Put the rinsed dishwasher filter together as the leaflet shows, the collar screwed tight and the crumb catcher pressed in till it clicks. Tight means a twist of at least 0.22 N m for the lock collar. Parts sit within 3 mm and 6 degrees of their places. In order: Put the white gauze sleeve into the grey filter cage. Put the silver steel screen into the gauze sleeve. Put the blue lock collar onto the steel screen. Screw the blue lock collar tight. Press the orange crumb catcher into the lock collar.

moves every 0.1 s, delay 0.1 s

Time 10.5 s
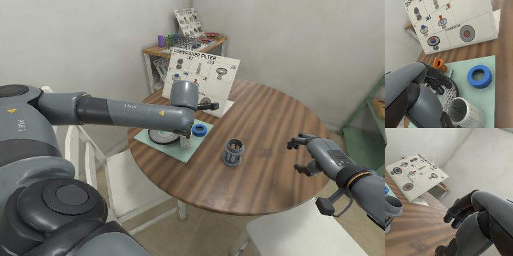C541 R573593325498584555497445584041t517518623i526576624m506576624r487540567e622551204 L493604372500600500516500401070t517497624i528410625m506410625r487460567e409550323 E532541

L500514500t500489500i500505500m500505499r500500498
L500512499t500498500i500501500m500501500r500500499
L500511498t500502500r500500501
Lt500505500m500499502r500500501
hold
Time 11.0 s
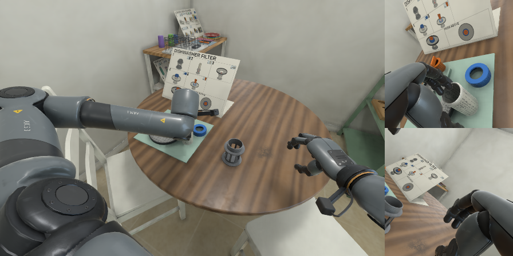C541 R573592325498584555497445584041t517518623i526576624m506576624r487540567e622551204 L494607373499600503516503401065t517493624i527412625m506412623r487460567e409551325 E532541

Lm500500503
L499508499t500503500i500497500m500496503
L499502499495500499500t500506500i501494500m500493503
L499495500m500492502
L500489501495500498500m500493502
L500485501m500496500
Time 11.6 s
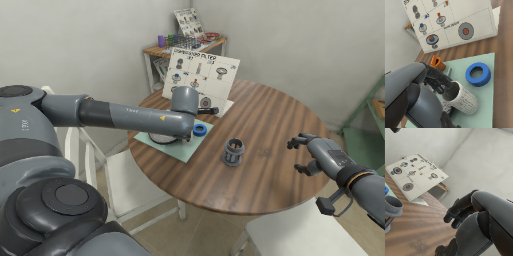C541 R573592325498584555497445584041t517518623i526576624m506576624r487540567e622551204 L493606372499600501517501401074t517498624i528408625m506408625r487460567e409550324 E532541

L500489499m500501499
Lm500503499
Lm500503499
hold
L500499501
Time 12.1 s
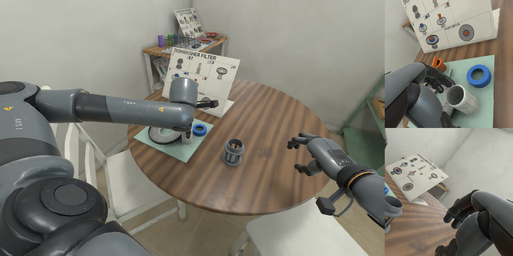C541 R573592325498584555497445584041t517518623i526576624m506576624r487540567e622551204 L493602372501600497517497401078t517501624i528406625m506405625r487460567e409548323 E532541

L500494501500502500500
L501489503500504500500
L501491508500507500500
L501496512501510500500
L501500513501511500500
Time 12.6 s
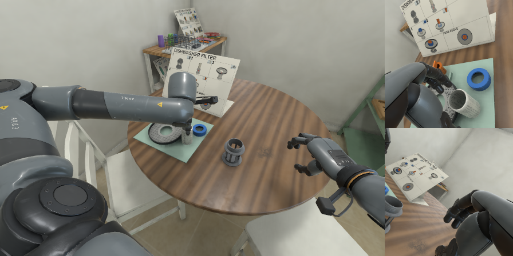C541 R573592325498584555497445584041t517518623i526576624m506576624r487540567e622551204 L494599374500600497511497401078t517501624i528406625m506406625r487460567e408546322 E532541

L501501513502512500500
L501502511502509500500
L501502507501506500500
L501501503500504500500
hold
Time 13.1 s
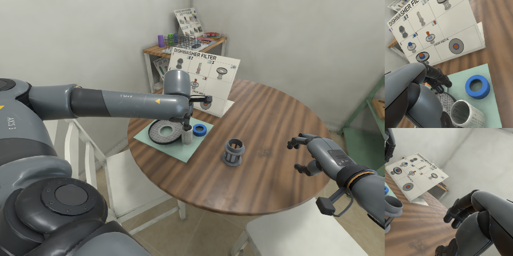C541 R573592325498584555497445584041t517518623i526576624m506576624r487540567e622551204 L494599380500600500493500400078t517501624i528406625m506406625r487460567e407546321 E532541

hold
hold
L500507499t500496500i500504500m500505500
L499514498
L499518498t500496500i500504500m500505500
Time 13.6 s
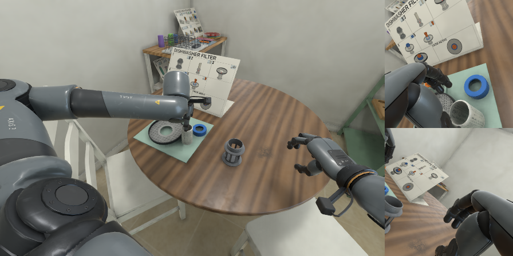C541 R573592325498584555497445584041t517518623i526576624m506576624r487540567e622551204 L494600380500600500491500400076t517500624i528407625m506407625r487460567e407546321 E532541

L499517499i500501500m500501500
L500516499t500489500i500506500m500505499r500500498
L501513499501500499500t500499500i500501500m500501500r500500499
L500508500t500492500i500505500m500505500r500500499
Lt500504500i500498500m500498501r500500501
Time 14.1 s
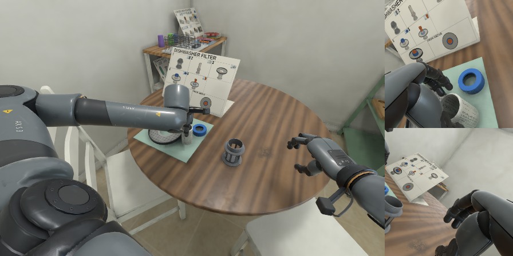C541 R573593325498584555497445584041t517518623i526576624m506576624r487540567e622551204 L494610379500600500491500400062t517492624i527413625m506413624r487460566e407549321 E532541

Lm500498500
hold
Lt500498500i500503500m500504500
Li500504500m500505500
Li500504500m500505500
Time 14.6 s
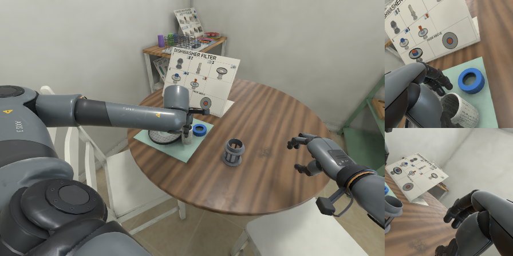C541 R573593325498584555497445584041t517518623i526576624m506576624r487540567e622551204 L494610379500600500491500400062t517493624i527414625m506414625r487460566e407549321 E532541

Lt500497500i500504500m500505500
Li500504500m500505500
Lt500497500i500505500m500505500
Lt500497500i500505500m500505500
Lt500496500i500505500m500505500
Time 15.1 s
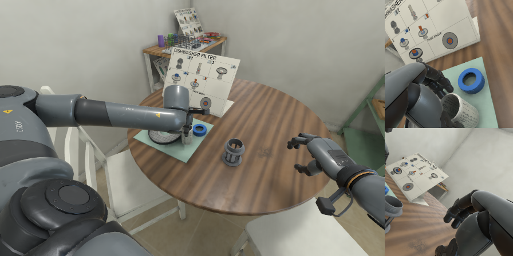C541 R573593325498584555497445584041t517518623i526576624m506576624r487540567e622551204 L494610379500600500491500400051t517489624i527420625m506422625r487460566e407549321 E532541

Li500505500m500505500
Lt500496500i500505500m500505500
Lt500501500i499505500m500501500
Li499506500
Lt500496499i500502499m500503499
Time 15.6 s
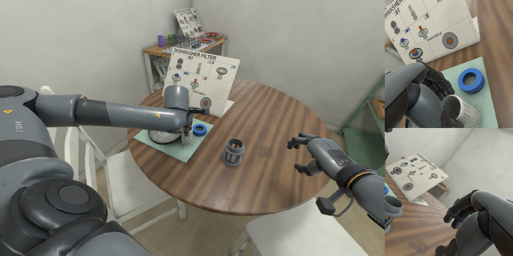C541 R573593325498584555497445584041t517518623i526576624m506576624r487540567e622551204 L494610379500600500491500400045t517488624i526427625m506426625r487460566e407549321 E532541

Lt501486498i500504499m500507498r500500498
Lt501478497i500506498m500510497r500500497
Lt501478497i499509499m500510497
L500499499i499510498m500512497r500500497
L500493499r500500497
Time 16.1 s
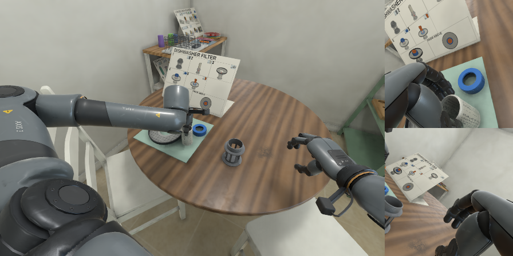C541 R573593325498584555497445584041t517518623i526576624m506576624r487540567e622551204 L494610379500600500491500400041t516485624i526428625m506427625r487460564e407549321 E532541

L501485500
L506475498t502479496m500512496r500500497
L512469494500501500500t502485498i500506499m500509497
L522468489500502500500r500499497
L532470484500503501500e520506518
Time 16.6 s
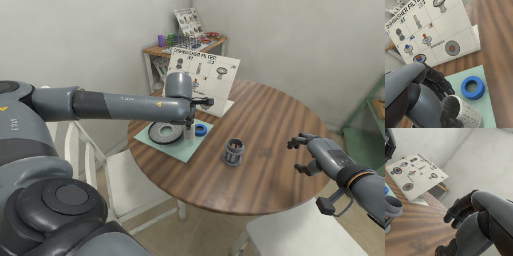C541 R573592325498584555497445584041t517518623i526576624m506576624r487540567e622551204 L498598377501600500491501400041t517486624i526428625m506428625r487460559e407547322 E532541

L539477480500504501500r500499498
L542482479500504500500t501482497i499508498r500499499
L543485478500504500500t501480497i499509498m500510497r500499499
L543486478499504500500t502478496m500511496r500499499
L544487478499504500500i499509498
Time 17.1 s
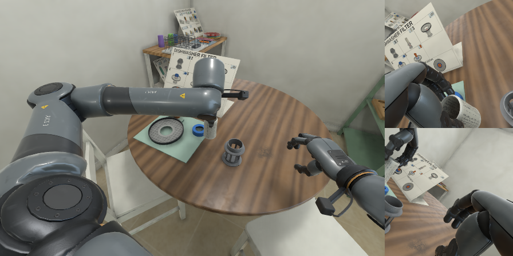C541 R573593325498584555497445584041t517518623i526576624m506576624r487540567e622551204 L517588368500600500485500401041t517486624i526428625m506428625r487458557e422553333 E532541

L543487479500504500500e541502516
L538491481501504500500e538500512
L532496484500504500500
L520505489
L509510495500501499500t501482497i499508498m500510497
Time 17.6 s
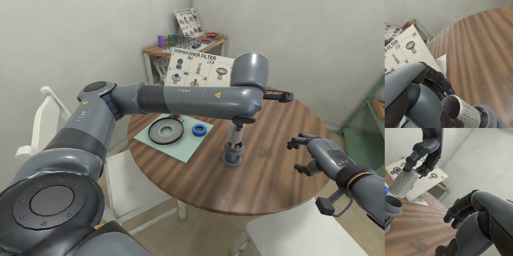C541 R573593325498584555497445584041t517518623i526576624m506576624r487540567e622551204 L539583356500600500477500403041t517485624i526428625m506428625r486457556e443556341 E532541

L503508498t501485498i500506499m500508498
hold
hold
hold
L500504503500500501500
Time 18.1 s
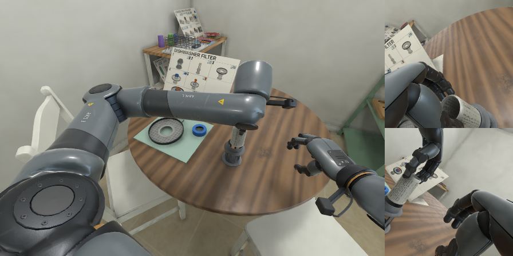C541 R573593325498584555497445584041t517518623i526576624m506576624r487540567e622551204 L541586355500600500476500403041t517486624i526428625m506428625r486457556e445558341 E532541

L499508506500500502500
L499509505
L500508502
L500508500
L500508500
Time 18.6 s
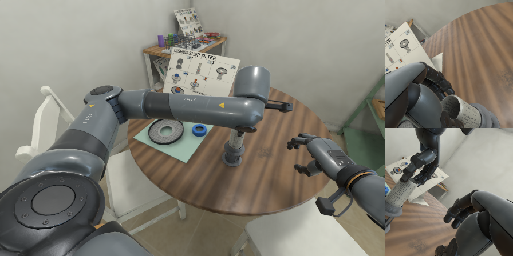C541 R573593325498584555497445584041t517518623i526576624m506576624r487540567e622551204 L540590357499600500476499403041t517486624i526428625m506428625r486457556e445559341 E532541

L500505500
hold
hold
L500508499
L500518500
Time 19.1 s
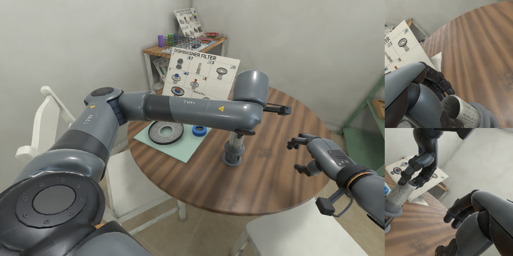C541 R573593325498584555497445584041t517518623i526576624m506576624r487540567e622551204 L540592357499600500477500403041t517486624i526428625m506428625r486457556e445560341 E532541

L500526500
L500529500
L500527499
L500519500e499505499
L500510500500500500500
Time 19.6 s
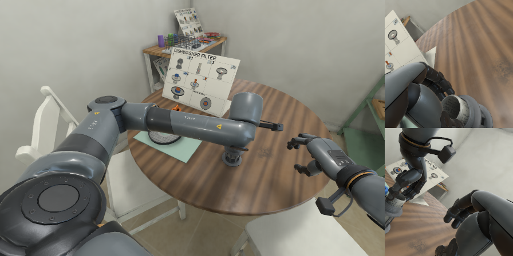C541 R573593325498584555497445584041t517518623i526576624m506576624r487540567e622551204 L540606357498600500476499403041t517486624i526428625m506428625r486457556e444566340 E532541

hold
Lt501482497i500507498m500509497
Lt501480497i499509498m500510497
Lt501484498i500507499m500508498
Lt500495500i500502500m500503500
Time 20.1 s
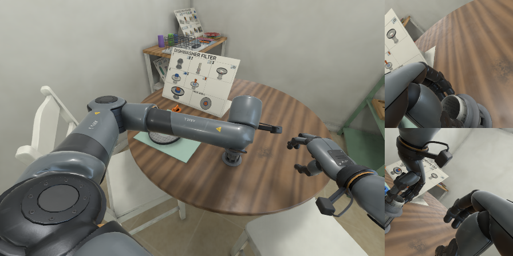C541 R573593325498584555497445584041t517518623i526576624m506576624r487540567e622551204 L541606357499600500476500403041t517486624i526429624m506428624r486457556e444566340 E532541

Lt500501500i500499500m500499500
Lt500501500i500498500m500498500
Lt500501500i500497500m500498500
Lt500501500i500497500m500497501
Lt500504500i501493500m500491501r500501502
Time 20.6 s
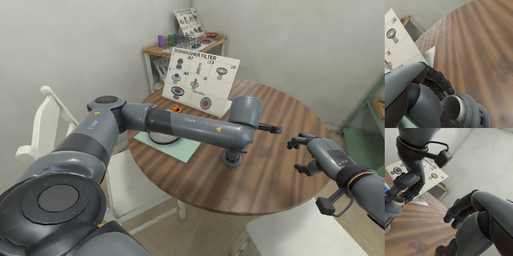C541 R573593325498584555497445584041t517518623i526576624m506576624r487540567e622551204 L541607357499600500476500403046t517489624i526426625m506427624r486457556e444566340 E532541

Lt500505500i501492500m500488501r500501505
Lt500502500m500487501r500502506
Lt500498500m500490501r500502506
L499501501m500493501r500501505
L498495501r500500504
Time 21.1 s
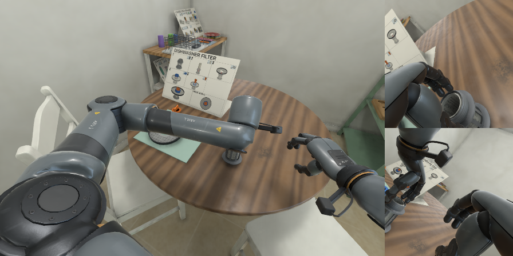C541 R573593325498584555497445584041t517518623i526576624m506576624r487540567e622551204 L541606357499600501476500403058t517491624i527418625m506414624r487460563e444566340 E532541

L495489502499502501500m500498501
R500500500 L485487507500506500500t500499500m500503500
L473491512502510500500m500505500
L462497517503514500500m500505500
L455501520503517500500
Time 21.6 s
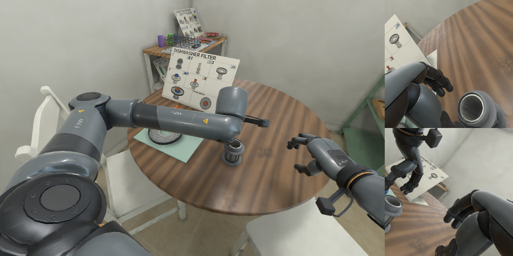C541 R573593325498584555497445584041t517518623i526576624m506576624r487540567e622551204 L532602361498600502466501406056t517489624i527417625m506415625r487460566e435562338 E532541

L453503521503518499500e442470469
L453503521503518499500e449463465
L453503521503518499500
L453503521503518499500
L453504521502518498500
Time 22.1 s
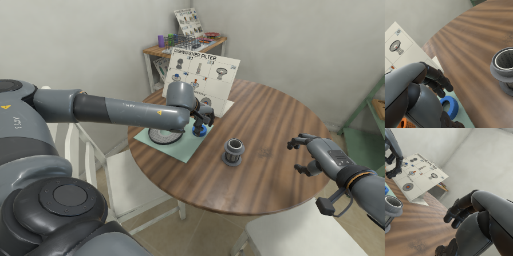C541 R573593325498584555497445584041t517518623i526576624m506576624r487540567e622551204 L507604373500600509437507423055t517489624i527417625m506417625r487460566e408547322 E532541

L453503522502518498500
L456502521503516498500
L460502519503515498500
L462503518502514499500
L464502517502513499500
